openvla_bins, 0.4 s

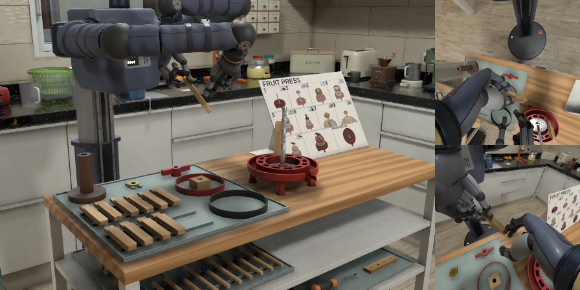R -28 -152 1413, -50 82 29, 18 -23 96, 29, tips 15 25 124, 23 69 125, 7 69 125, -10 41 61, -22 40 57. L -92 -191 1458, 63 76 16, 77 -60 -22, 3, tips 15 -39 125, 21 -58 123, 4 -57 121, -10 -40 66, -21 -39 59. Base. Camera 499, 0 -96 -27

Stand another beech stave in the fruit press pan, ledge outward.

133 170 57 108 173 102 77 128 128 128 128 128 128 128 128 128 128 128 129 128 127 129 192 120 124 111 63 140 0 128 128 128 128 128 128 128 128 128 128 128 128 128 128 128 128 128 128
